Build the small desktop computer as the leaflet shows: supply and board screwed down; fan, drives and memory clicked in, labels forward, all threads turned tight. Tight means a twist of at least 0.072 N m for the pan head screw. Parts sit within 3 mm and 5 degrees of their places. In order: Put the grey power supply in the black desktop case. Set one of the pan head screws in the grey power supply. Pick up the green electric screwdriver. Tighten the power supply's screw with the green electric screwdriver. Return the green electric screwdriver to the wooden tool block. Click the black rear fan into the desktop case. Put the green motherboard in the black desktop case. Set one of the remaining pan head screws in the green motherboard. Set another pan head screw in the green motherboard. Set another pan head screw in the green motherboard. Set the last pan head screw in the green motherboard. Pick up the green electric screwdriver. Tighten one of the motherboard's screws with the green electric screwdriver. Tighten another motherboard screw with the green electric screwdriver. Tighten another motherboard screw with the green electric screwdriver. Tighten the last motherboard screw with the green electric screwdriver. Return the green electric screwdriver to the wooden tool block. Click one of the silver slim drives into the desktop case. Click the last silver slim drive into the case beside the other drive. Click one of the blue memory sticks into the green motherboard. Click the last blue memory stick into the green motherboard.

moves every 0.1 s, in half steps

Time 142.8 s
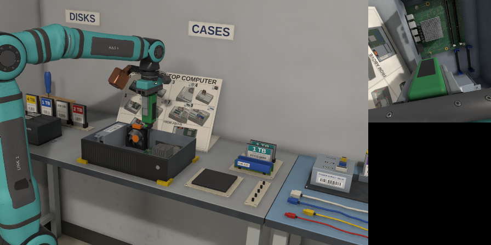C519 R476619612501600500452500412042

hold
hold
R500514498
hold
hold
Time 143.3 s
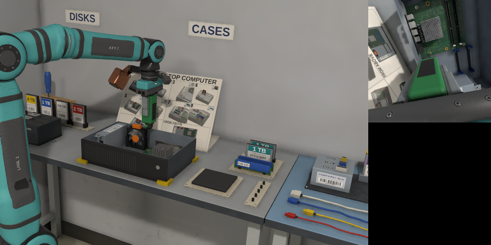C519 R476620612501600500452500412042

hold
hold
hold
hold
hold
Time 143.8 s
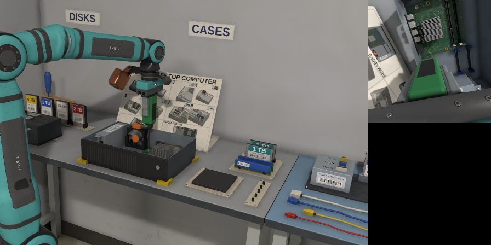C519 R476620612501600500453500412042

hold
hold
hold
hold
hold
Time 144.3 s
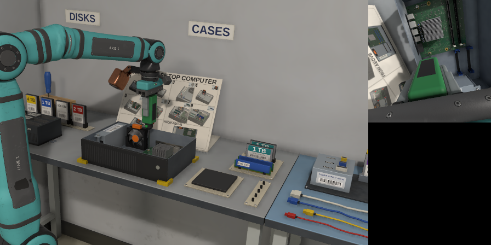C519 R476620612501600500454500411042

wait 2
R498502498
R498498498
R498496498500498500500
R498494498500494500500
R498490498500490500500
R498484498500488500500
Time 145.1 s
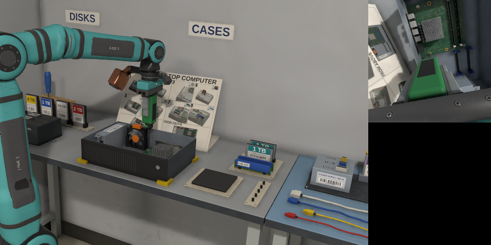C519 R476620612501600500456500410042

R498466498
R498446498
R498412498
R498386498
R496378502
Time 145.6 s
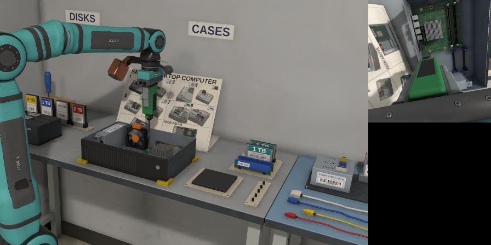C519 R476608612501600500459500409042

R489390507
R468416527
R444442552
R413466581
R391482603500502500500
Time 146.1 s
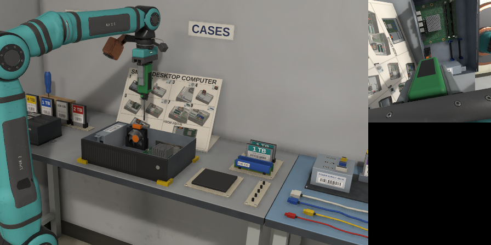C519 R469592619501600499459500409042

R376492616
R370496622502502502500
R370500622502502502500
R370500622502504502500
R370500622
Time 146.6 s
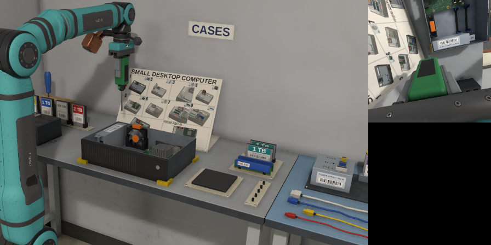C519 R444591643501600499457500410042

R370500622
R370500622502502500500
R369500624
R369500624502504502500
R369500624
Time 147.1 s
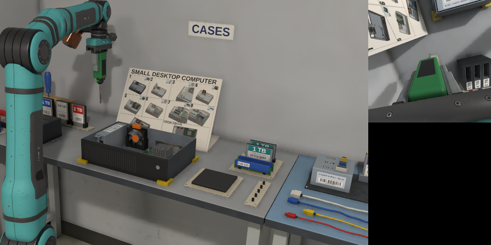C519 R418592668501600499456500410042

R370500622500504502500
R370500622
R370502622
R369502624502502500500
R371502624
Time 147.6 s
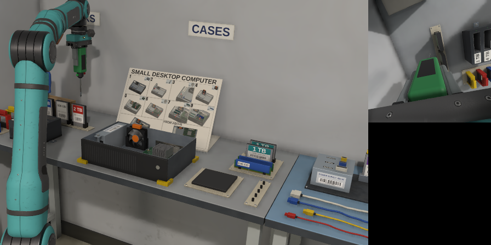C519 R392593693501600499454499411042

R372502622502504500500
R380508615
R391516603
R419526578
R448530552
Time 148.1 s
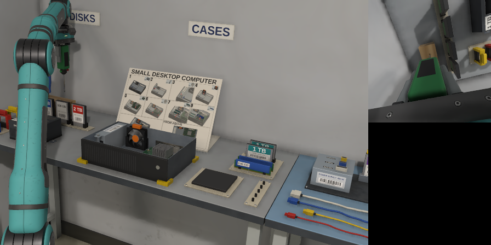C519 R368595716501600499452500412042

R474524524
hold
hold
hold
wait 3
R504494496
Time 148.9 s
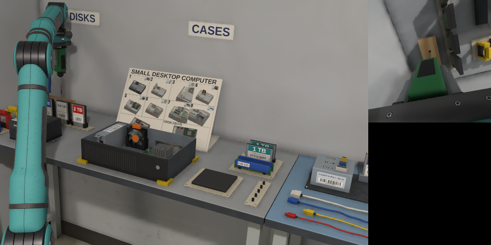C519 R365599719501600500452500412042

hold
hold
R502496498
hold
hold
R502514498
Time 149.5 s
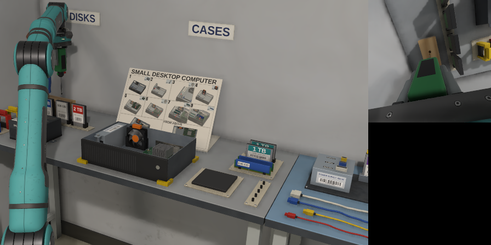C519 R365599719501600500452500412042

R502532498
R502550496
R502558498
R502570496
R502580498
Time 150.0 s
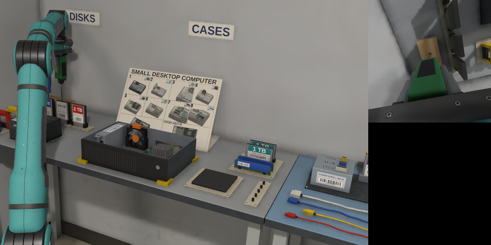C519 R365609719501600500452500412042

R502578498
R500564498
R500538498
hold
R502502496
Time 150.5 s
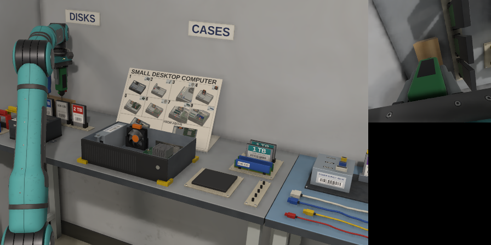C519 R365622719501600500452500412042

hold
hold
hold
R502498498498500500516
hold
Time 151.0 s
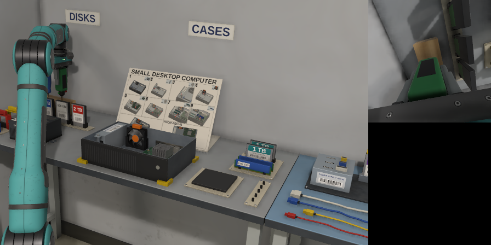C519 R365622719501600500452500412052

hold
hold
hold
hold
R500476498
R500450498
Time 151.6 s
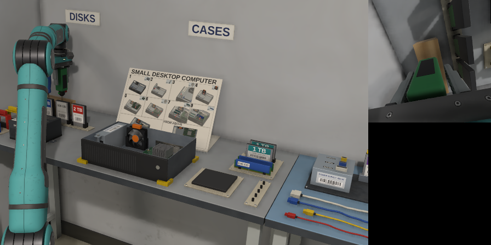C519 R365622719501600499452499412058

R500412498
R502384498
R502376498
R506384495
R524412480
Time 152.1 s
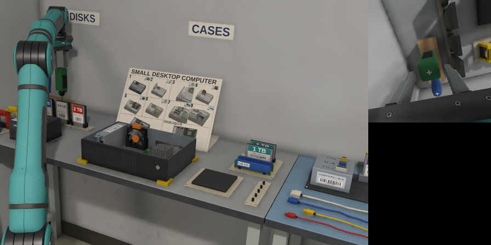C519 R365601719501600499452500412058

R549440462500500500468
R583470437
R611492417
R628510402
R637518395
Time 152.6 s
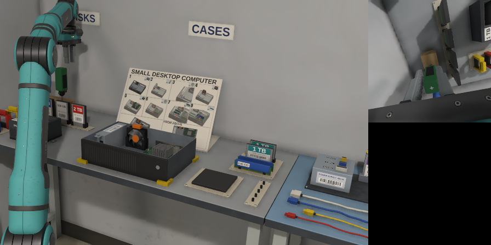C519 R381595708501600499452499412026

R639522393500498500500
R639524393
R639524393
R641524393
R641524393
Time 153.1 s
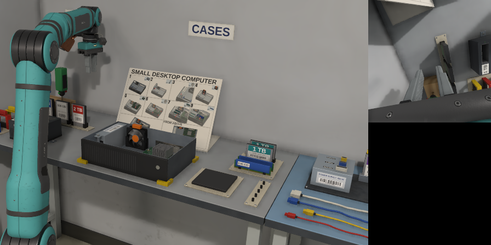C519 R410600686500600499453499412026

R641524393500498500500
R641524397
R643524397
R645524402
R647524402
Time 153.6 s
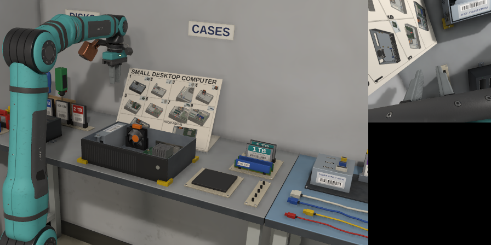C519 R439606666499600500454499411026

R646522404
R648524406500498498500
R650522408
R650524410
R652524414
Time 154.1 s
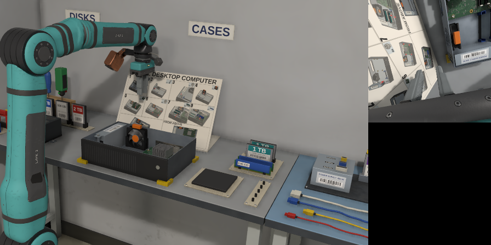C519 R469611647499600500455500411026

R653526416
R655524418
R657524421498498498500
R657522423
R659524425
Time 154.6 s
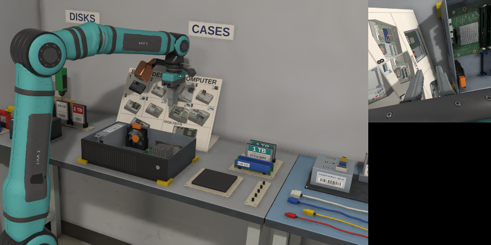C519 R501616631499600500456500410026

R661524427
R661524427500498498500
R660524429
R662524429
R662524431
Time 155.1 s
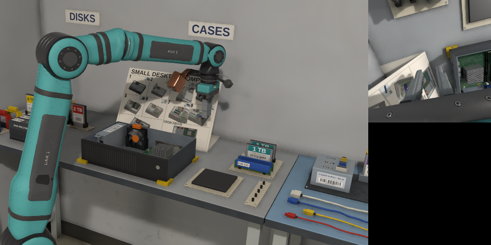C519 R533622616499600500457500410026

R662524431
R662526431
R660526433
R652532436
R635536443
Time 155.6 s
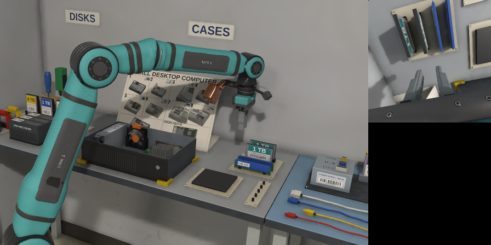C519 R566628603499600500457500410026

R602542456
R567540471
R531528487
R512514495
R502502498
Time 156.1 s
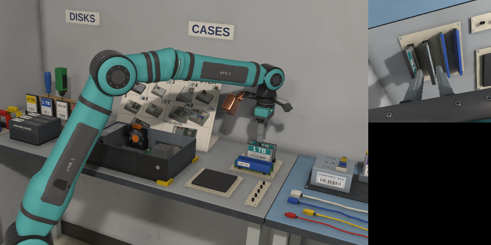C519 R580635597500600500457500410026

hold
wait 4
R496496500
R494496500
hold
hold
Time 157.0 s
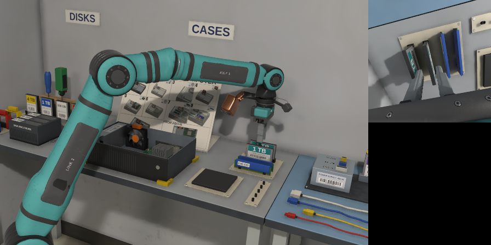C519 R580635597500600500457500410026

hold
R498512498
R498528498
R498542498
R498548498
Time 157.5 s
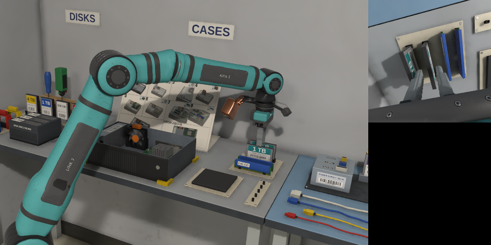C519 R579640597500600500457500410026

R498546498
R498540498
R498526498
hold
hold
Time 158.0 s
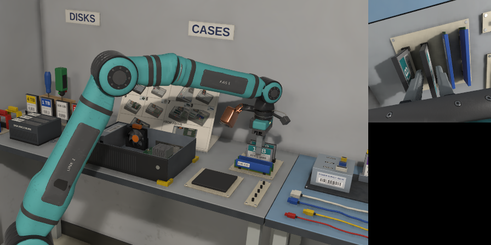C519 R580647597500600500457500410026

R498498498500500500474
hold
hold
hold
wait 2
R498476498
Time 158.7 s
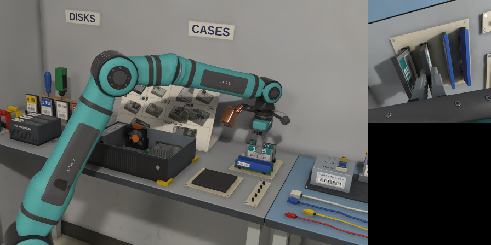C519 R580647597500600500457500410009

R496454498
R488422499
R472404500
R436404501
R396414499
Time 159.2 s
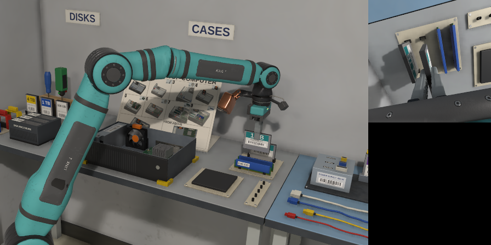C519 R574632597500600500457500410009

R358432498
R336448499
R325462500
R323470500
R321472499
